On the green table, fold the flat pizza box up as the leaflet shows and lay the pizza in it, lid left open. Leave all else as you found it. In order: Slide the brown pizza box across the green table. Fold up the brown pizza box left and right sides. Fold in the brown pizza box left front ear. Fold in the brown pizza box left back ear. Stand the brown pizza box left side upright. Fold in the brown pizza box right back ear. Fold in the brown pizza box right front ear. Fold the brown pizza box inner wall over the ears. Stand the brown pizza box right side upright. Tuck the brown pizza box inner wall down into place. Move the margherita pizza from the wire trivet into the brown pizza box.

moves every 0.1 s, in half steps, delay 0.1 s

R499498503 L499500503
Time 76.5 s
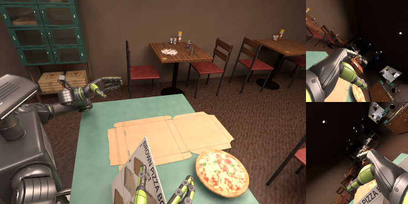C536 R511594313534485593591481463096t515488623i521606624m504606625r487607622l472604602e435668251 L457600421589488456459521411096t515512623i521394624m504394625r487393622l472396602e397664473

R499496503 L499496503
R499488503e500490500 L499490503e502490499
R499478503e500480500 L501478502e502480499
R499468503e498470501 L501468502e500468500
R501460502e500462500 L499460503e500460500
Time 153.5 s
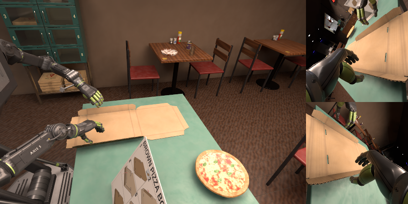C536 R431665407533593515536473589051t515514625i521580626m504580625r488581622l472582609e380614309 L414665475536593503426527562052t515487624i521420626m504420625r488420622l472417609e319625534

R497498499 Le495516489
hold
hold
hold
R508502506492502513500t500488500i500512500m500511500r500511500l501511499 L487492500492490496500t500512500i500488500m500488500r500488500l500489498
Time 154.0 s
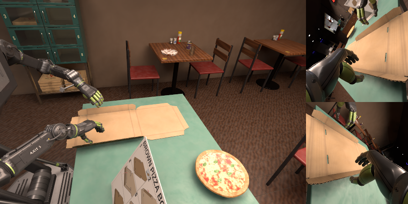C536 R431665407533593515536473589051t515514625i521580626m504580625r488581622l472582609e380614309 L414665475536593503426527562052t515487624i521420626m504420625r488420622l472417609e317630531

R518506511482504524500t500486500i500513500m500513500r500513500l500512498 L474486498484482495500t500513500i500487500m500487500r500487500l500488498
R524506516480502529500 L468486499480480496500
R521508514480502529500l500503499 L470486499480480496500
R519508513480502529500 L470488497481480493500
R518510511480504529500 L468490498481480493500
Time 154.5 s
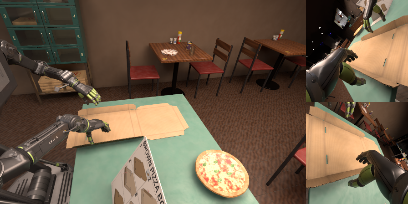C536 R435668410511599500541496591077t515500625i521593626m504593625r488594622l472594607e390610317 L408662475540592495419538545077t515500624i521407626m504407625r488407622l472405607e307633529

R518514509480504529500 L468496498482480495500r500499500
R516522510481502527500 L470506497482480495500
R508538506489502518500 L478526496486486496500
R503550501 L486544496493492498500
R499550498 L492554496497496499500
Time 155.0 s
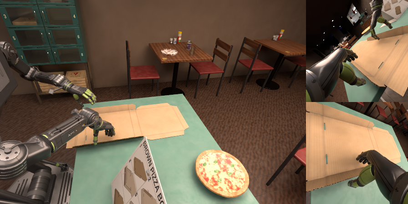C536 R438675411488598485542519589078t515500625i521593626m504593625r488594622l472595607e399610331 L401665474545588488415547525078t515500624i521407626m504407625r488406622l472405607e293639521

R499536498 L497552490
R496526495 L497526476
Ri500502500m500505501 L498496459
R496524493i500503500m500506501 L510480451
Rm500507501 L525480454
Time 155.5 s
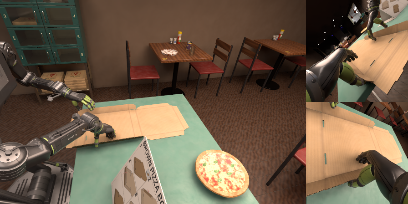C536 R439679412490599488542515589075t515500625i521591626m504589625r488594622l472595607e398613332 L400672468546588488415547524078t514500624i521407626m504407625r488406622l472405607e290645513

Ri500504500 L539482465
Rm499508501 L550488478
Ri500505499m499509501 L553494496t502498500
Rm499510501 L552498511
Rm499510501 L538496515
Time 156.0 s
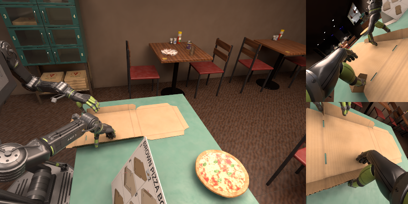C536 R439679412491599489542514590076t515500625i521592625m504590625r488594622l472595607e397613332 L411669462545588488415547524079t515501624i521407626m504407625r488406622l472405607e302650507

Rm499511502 L521488512t500498501
Ri500505500 L496462499
Ri500506500m499512502 L486438490t499498501
Rm499513501 L523454507500496500500
Ri500506499m499514501 L572482534500492500500t499500500
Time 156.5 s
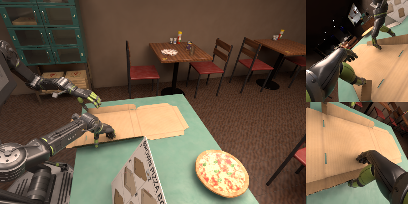C536 R438679412491599488542514590076t515500625i521593626m504591625r488594622l472595607e397613332 L413660462546588488415548524077t516499625i521407626m504407625r488406622l472405607e307650509

L597500549498490501500
Rm499514501 L600500552500490500500
L598500551500490500500t500501499
Rm499516501 L597500549500490500500
Ri500502500 L597500549500490500500
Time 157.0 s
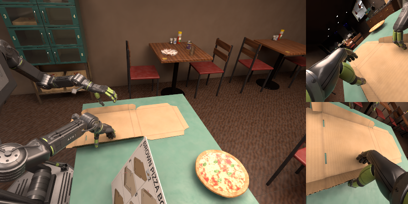C536 R439679412491599488542514590078t515500625i521595625m504590625r488594622l472595607e397613332 L438659475546588492413547515077t515499625i521407626m504407625r488406622l472405607e325647509

Ri500501500m498517501 L598500551500490500500
Rm498518501 L598500551500490500500
Ri500499500 L598500551500488500500
Rm498519501 L597500549502488499500
Ri500498500m498520501 L592506547501490497500
